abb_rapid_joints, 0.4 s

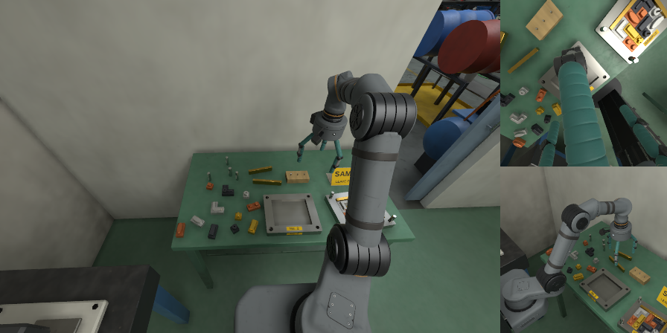R joints 32 -26 25 84 -24 83 -30, 573 -122 1143, 1 0 -100, 0 -100 0, 128. Torso joints 860. Base. Camera 13 165 1696, 70 -3 -71, -4 -100 0
MoveAbsJ [31.7,-25.8,25.4,84.5,-23.8,82.9,-29.8], vmax, fine, tool0;
g_MoveTo 128.0;
Set_torso [860.4];
Set_base [0.0,0.0,0.0];

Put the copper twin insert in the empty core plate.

MoveAbsJ [32.2,-26.3,23.9,86.2,-23.6,82.4,-29.5], vmax, fine, tool0;
Set_base [46.1,0.0,0.0];
